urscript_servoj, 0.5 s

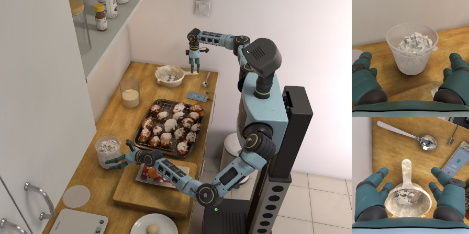R joints 86 92 -93 68 -89 86 56, 343 -666 1018, -4 -1 -100, -16 99 0, 84, tips 19 -51 131, 19 49 131, -19 49 131, -19 -49 132. L joints 39 27 -50 83 -159 30 -63, 681 79 995, 82 -39 -41, -43 -90 0, 112, tips 18 81 122, 19 -80 122, -19 -80 122, -19 81 122. Torso joints 787. Base. Camera 342 1108 2219, 5 -73 -68, -100 -8 1
servoj([1.5078, 1.6117, -1.6270, 1.1843, -1.5496, 1.4948, 0.9849]) # right
rq_move(63) # right
set_thumb([0.019, -0.051, 0.131]) # right
set_index([0.019, 0.049, 0.131]) # right
set_middle([-0.019, 0.049, 0.131]) # right
set_ring([-0.019, -0.049, 0.132]) # right
servoj([0.6893, 0.4726, -0.8787, 1.4459, -2.7795, 0.5153, -1.0984]) # left
rq_move(0) # left
set_thumb([0.018, 0.081, 0.122]) # left
set_index([0.019, -0.080, 0.122]) # left
set_middle([-0.019, -0.080, 0.122]) # left
set_ring([-0.019, 0.081, 0.122]) # left
set_torso([0.787])
set_base([0.000, 0.000, 0.0000])

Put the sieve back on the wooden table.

servoj([1.5716, 1.9123, -1.4476, 1.5947, -1.5882, 1.7360, 1.0919]) # right
rq_move(28) # right
set_thumb([0.019, -0.058, 0.131]) # right
set_index([0.019, 0.058, 0.131]) # right
set_middle([-0.019, 0.058, 0.131]) # right
set_ring([-0.019, -0.058, 0.131]) # right
servoj([0.7505, 0.9190, -0.8697, 1.8923, -2.3035, 0.7154, -1.2468]) # left
set_thumb([0.018, 0.082, 0.121]) # left
set_middle([-0.019, -0.080, 0.121]) # left
set_base([0.000, 0.000, -0.0001])
